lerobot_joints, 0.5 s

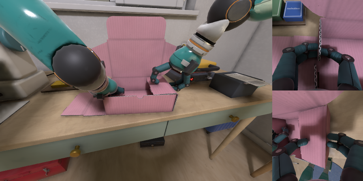R joints 92 66 -85 114 -108 46 -18, 497 -101 825, 26 38 -89, 11 -92 -37, 47, tips 0 -32 130, 12 31 130, -12 31 131. L joints 111 40 -123 117 -154 70 46, 517 109 775, 70 3 -71, 6 -100 2, 0, tips 0 9 128, 12 -6 130, -12 -6 131. Torso joints 432. Base. Head 0 31. Camera 191 0 990, 85 0 -52, 0 -100 0
{"right_j1.pos": 91.6, "right_j2.pos": 65.8, "right_j3.pos": -84.6, "right_j4.pos": 114.3, "right_j5.pos": -107.5, "right_j6.pos": 46.0, "right_j7.pos": -18.1, "right_grip.pos": 37, "right_thumb_x.pos": 0.0, "right_thumb_y.pos": -32.5, "right_thumb_z.pos": 129.7, "right_index_x.pos": 11.5, "right_index_y.pos": 31.0, "right_index_z.pos": 130.3, "right_middle_x.pos": -11.5, "right_middle_y.pos": 31.4, "right_middle_z.pos": 130.7, "left_j1.pos": 111.3, "left_j2.pos": 40.0, "left_j3.pos": -123.1, "left_j4.pos": 117.3, "left_j5.pos": -154.1, "left_j6.pos": 70.0, "left_j7.pos": 46.0, "left_grip.pos": 0, "left_thumb_x.pos": 0.0, "left_thumb_y.pos": 9.2, "left_thumb_z.pos": 127.6, "left_index_x.pos": 11.5, "left_index_y.pos": -5.8, "left_index_z.pos": 130.1, "left_middle_x.pos": -11.5, "left_middle_y.pos": -5.6, "left_middle_z.pos": 131.1, "t1.pos": 431.7, "forward.pos": 0.0, "left.pos": 0.0, "turn_left.pos": 0.0, "pan.pos": 0.1, "tilt.pos": 31.4}

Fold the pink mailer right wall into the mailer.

{"right_j1.pos": 93.9, "right_j2.pos": 62.6, "right_j3.pos": -85.6, "right_j4.pos": 113.7, "right_j5.pos": -110.4, "right_j6.pos": 52.5, "right_j7.pos": -14.1, "right_grip.pos": 37, "right_thumb_x.pos": 0.0, "right_thumb_y.pos": -32.9, "right_thumb_z.pos": 129.8, "right_index_x.pos": 11.5, "right_index_y.pos": 30.7, "right_index_z.pos": 130.1, "right_middle_x.pos": -11.5, "right_middle_y.pos": 31.7, "right_middle_z.pos": 131.1, "left_j1.pos": 110.1, "left_j2.pos": 38.9, "left_j3.pos": -123.7, "left_j4.pos": 116.2, "left_j5.pos": -156.0, "left_j6.pos": 71.4, "left_j7.pos": 46.9, "left_grip.pos": 0, "left_thumb_x.pos": 0.0, "left_thumb_y.pos": -4.7, "left_thumb_z.pos": 118.6, "left_index_x.pos": 11.5, "left_index_y.pos": 8.4, "left_index_z.pos": 122.2, "left_middle_x.pos": -11.5, "left_middle_y.pos": 7.9, "left_middle_z.pos": 121.7, "t1.pos": 431.0, "forward.pos": 0.0, "left.pos": 0.0, "turn_left.pos": 0.0, "pan.pos": 0.1, "tilt.pos": 31.4}
